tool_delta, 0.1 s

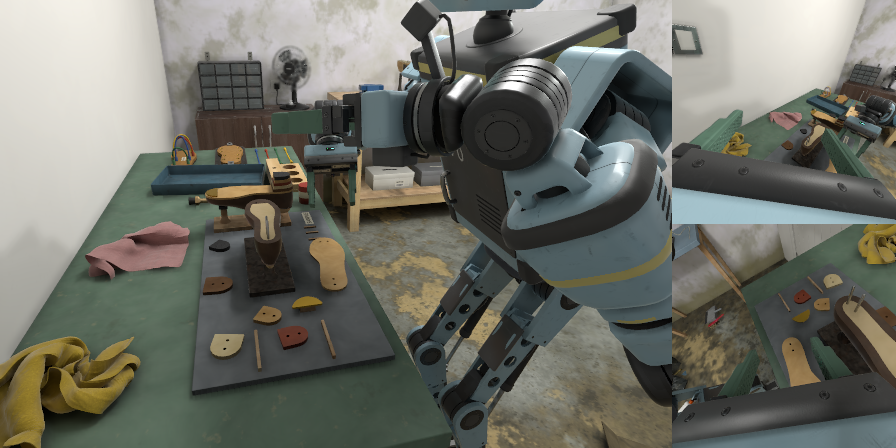R -4 323 778, 3 68 -74, -100 8 4, 72. L -15 98 463, -78 17 61, 63 14 76, 110. Base. Camera 501, 1 44 90, 100 -1 0

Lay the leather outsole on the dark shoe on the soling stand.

R469506539499489494500 L500500500 B500500500
